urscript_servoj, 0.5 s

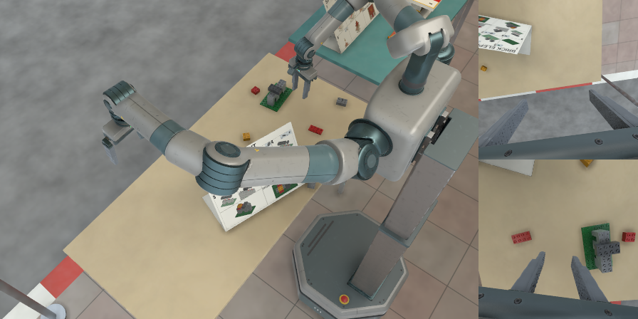R joints 90 39 -125 108 -104 57 -6, 543 -237 159, 2 0 -100, 98 -21 2, 55. L joints -34 127 28 77 120 -74 6, 645 567 575, 21 0 -98, 0 100 0, 128. Torso joints 915. Base. Camera -126 924 1658, 37 -40 -84, -78 -63 -4
servoj([1.5665, 0.6893, -2.1804, 1.8782, -1.8068, 0.9894, -0.0968]) # right
rq_move(145) # right
servoj([-0.6018, 2.2167, 0.4971, 1.3454, 2.1009, -1.2895, 0.1042]) # left
rq_move(0) # left
set_torso([0.915])
set_base([0.000, 0.000, 0.0000])

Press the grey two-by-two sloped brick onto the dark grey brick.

servoj([1.4206, 0.6790, -2.1438, 2.3089, -2.1489, 1.1883, 0.7714]) # right
servoj([-0.6040, 2.2162, 0.4969, 1.3458, 2.1000, -1.2862, 0.1044]) # left
set_torso([0.916])
set_base([0.000, 0.000, 0.0002])
